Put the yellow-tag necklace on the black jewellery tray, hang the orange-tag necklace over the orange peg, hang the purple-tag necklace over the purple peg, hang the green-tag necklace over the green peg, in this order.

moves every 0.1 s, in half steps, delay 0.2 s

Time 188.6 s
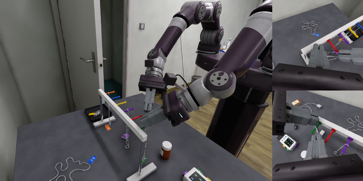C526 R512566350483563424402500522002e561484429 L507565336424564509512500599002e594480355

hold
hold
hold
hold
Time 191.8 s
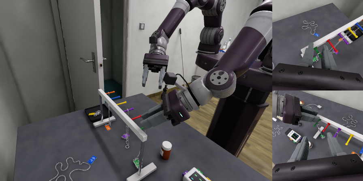C526 R515549368484563424402501522051e567466442 L507565336424564509512500599024e594479355

hold
hold
hold
hold
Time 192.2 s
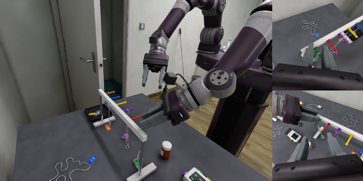C526 R515549368484563424402501522051e567466442 L507565336424564509512500599024e594479355

hold
hold
hold
hold
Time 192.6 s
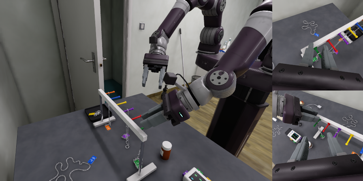C526 R515549368484563424402501522051e567466442 L507565336424564509512500599024e594479355

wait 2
L511486501
L521470500500500500507
L539450498
L553434495500500500514
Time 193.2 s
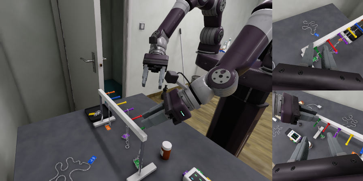C526 R515549367484563424402501521051e567466442 L509562336424564509512500599031e596476356

L563428494
L565432494499500498505
L549450497
L531470498
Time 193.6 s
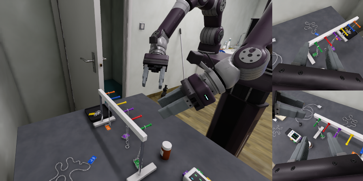C526 R516549368484563424402501521051e567466442 L522548334424564508511501599050e607463358

L515486500
hold
L503498503
hold
